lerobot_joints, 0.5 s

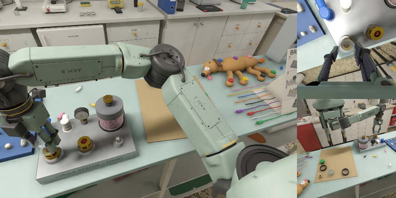R joints -11 112 -83 87 -68 98 121, 509 451 129, 0 0 -100, -33 -94 0, 46. Torso joints 616. Base. Camera 192 255 558, 68 -24 -69, -28 -96 5
{"j1.pos": -10.7, "j2.pos": 111.8, "j3.pos": -82.6, "j4.pos": 87.5, "j5.pos": -68.1, "j6.pos": 97.7, "j7.pos": 120.6, "grip.pos": 38, "t1.pos": 616.4, "forward.pos": 0.0, "left.pos": 0.0, "turn_left.pos": 0.0}

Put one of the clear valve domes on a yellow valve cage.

{"j1.pos": -10.4, "j2.pos": 111.6, "j3.pos": -82.9, "j4.pos": 88.0, "j5.pos": -68.3, "j6.pos": 97.2, "j7.pos": 120.7, "grip.pos": 37, "t1.pos": 616.4, "forward.pos": 0.0, "left.pos": 0.0, "turn_left.pos": 0.0}
